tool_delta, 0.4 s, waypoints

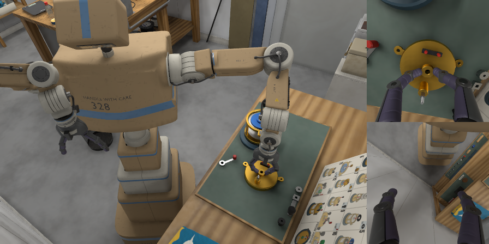R -397 714 550, 0 100 0, 100 0 2, 126, tips 0 -74 146, 0 74 147. L 235 949 578, 0 100 0, 96 0 -29, 20, tips 0 18 145, 0 -19 145. Base. Camera 999, -6 74 67, 100 8 0

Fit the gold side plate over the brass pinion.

R500500500 L499500493500500500485t500472486i500540475 B500500500
